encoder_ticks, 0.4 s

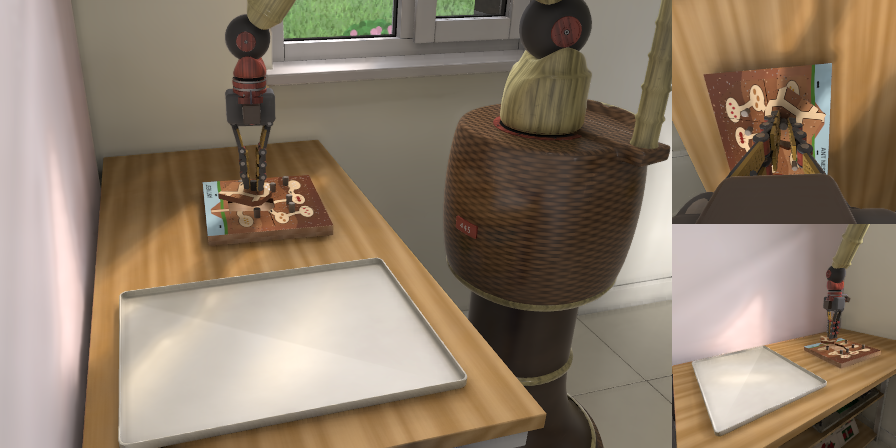R joints 28 22 35 87 0 35 -98, 540 -269 99, 1 0 -100, 94 -35 1, 12. Torso joints 249. Base. Camera 1025 872 594, -46 -77 -44, -86 51 1
2366,2300,2448,3040,2052,2441,934,12,249,0,0,2048

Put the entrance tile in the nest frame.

2424,2312,2446,3030,2055,2445,658,0,249,0,0,2048
